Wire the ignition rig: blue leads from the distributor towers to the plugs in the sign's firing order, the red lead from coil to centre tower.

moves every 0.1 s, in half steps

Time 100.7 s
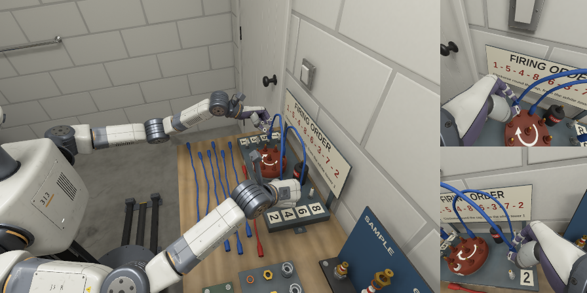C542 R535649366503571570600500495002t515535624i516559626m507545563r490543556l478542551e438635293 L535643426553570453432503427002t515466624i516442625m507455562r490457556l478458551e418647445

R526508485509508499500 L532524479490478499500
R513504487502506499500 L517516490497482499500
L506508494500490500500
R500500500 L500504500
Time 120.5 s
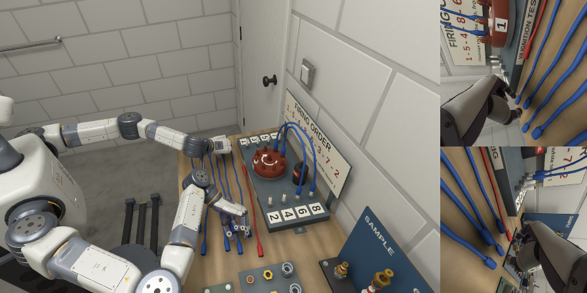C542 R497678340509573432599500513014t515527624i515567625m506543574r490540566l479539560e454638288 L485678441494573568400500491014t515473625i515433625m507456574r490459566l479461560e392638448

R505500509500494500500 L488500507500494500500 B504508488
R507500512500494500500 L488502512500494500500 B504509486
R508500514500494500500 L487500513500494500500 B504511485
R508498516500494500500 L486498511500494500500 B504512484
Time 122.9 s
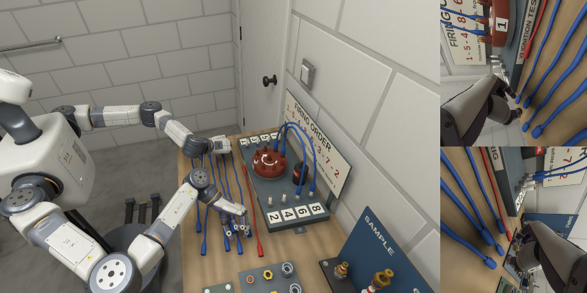C542 R497678340509573432599500513014t515527624i515567625m506543574r490540566l479539560e428637297 L485678442494573568400500491014t515473625i515433625m507456574r490459566l479461560e409640469

R508502505500498500500 L500502507500498500500 B500504494
R504500502 B500503496
L497498499500498500500
hold
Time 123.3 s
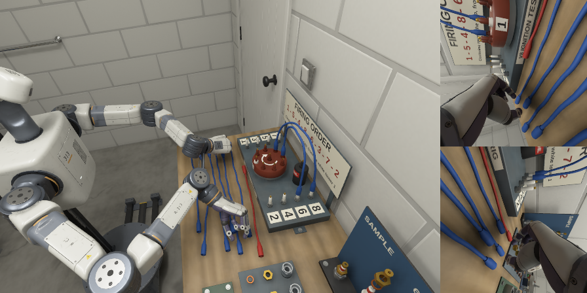C542 R497678340508573432599500512014t515527624i515567625m506543574r490540566l479539560e427637298 L485678442494573568400500491014t515473625i515433625m507456574r490459566l479461560e409640470

hold
hold
hold
R501520497 L502520499
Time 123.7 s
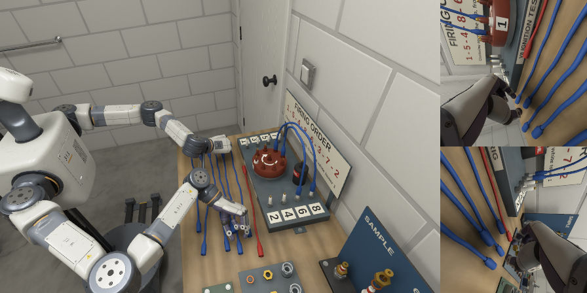C542 R497678340508573432599500512014t515527624i515567625m506543574r490540566l479539560e427637298 L485678442494573568400500491014t515473625i515433625m507456574r490459566l479461560e409640470

R500540496 L503540498500498500500
R500546496500502500500 L503544498
R501534497 L502532496
R500522500 L499522498
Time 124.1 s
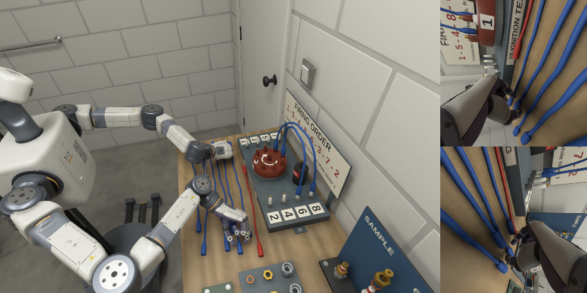C542 R497686339508573432599500511014t515527624i515567625m506543574r490540566l479539560e427641298 L485686441493573568401500490014t515473625i515433625m507456574r490459566l479461560e409644468

R498512501 L500514500
R501506502
hold
Rt500501500i500499500
Rt501507499i501493499m500500499r500500499l500500499 Lt500494500i500505500
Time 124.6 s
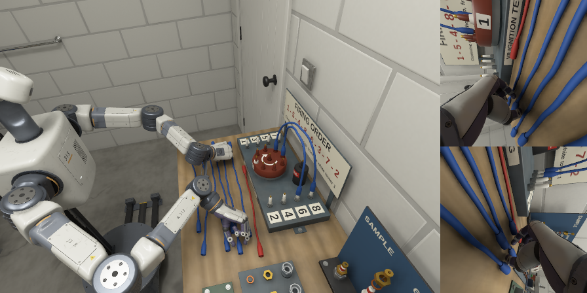C542 R497687340508573432599500511013t515527624i515567625m506543574r490540566l479539560e427642298 L485687442493573568401500490014t515473625i515433625m507456574r490459566l479461560e409645468

Rt501513497i501488497m500500497r500500497l501500497
Rt501513497i501487497 Li500505500
Rt501510497i501491497m500500497r500500497l501500497 Lt500495500i501505500
Ri501492498m500500497r500500497l501500497 Lt500495500i501505500
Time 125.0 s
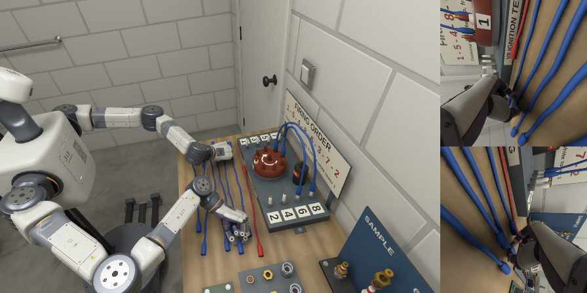C542 R497687340508573432599500512002t515534623i516560624m506543571r490540563l479539557e427642298 L485687442493573568401500490005t515467625i515438626m507456574r490459566l479461560e409645468

Rt501510497i501491497m500500497 Lt500495500
Ri502490497m500500497r500500497l500500498 Lt501490496i502511496m500500499r500500499l500500499
Rt501511497i502489496m500500497r500500497l500500498 Lt503479491i504522491m500500497r500500497l500500497
Rt501512496i502488496m500500497l500500498 Lt504470486i506530485
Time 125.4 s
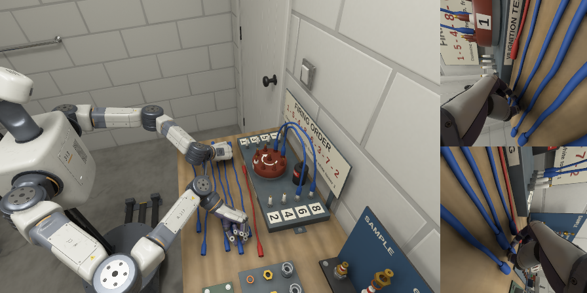C542 R497687340508573432599500512002t515535623i516560624m506543567r491540559l479539554e427642298 L485687442493573568401500490002t515465624i517441625m507456573r490459565l479461558e409645468

Rm500500497r500501498l500501498 Lm500500497r500500497l501500497
Rt502513496i502487496m500501498 Li504530485m500500497r500500497l501499498
Rt501514495i502486495m500501498r499501499 Li506529486m500500497l501499498
Ri502485495r499501499l500501499 Lm500500497r500500497l500500498
Rt502516495m500501499
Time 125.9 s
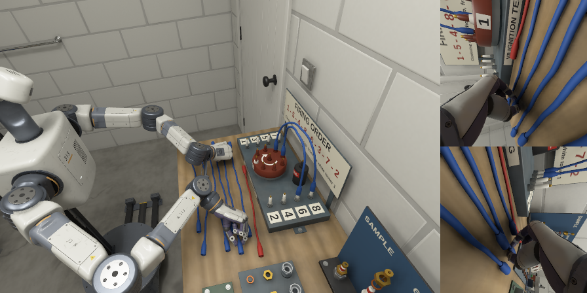C542 R497687340508573432599500512002t515535623i516559624m506544563r490541557l479540552e427642298 L485687442493573568401500490001t515464624i516441625m507456568r490459560l479460555e409645468

R499496498505500501500i503484494r500501499l500501499 L499496503496500500500m500500497r500499497l500500498
R500488496514500501500t502518494i503483493r500501499l500501499 L499490505486500499500
R499480491524500497500t502519494i503481493 L500482507476500496500m500500497r500499498l500499498
R498474489530502491500t502519493i503481492r500501499 L498478508470498490500
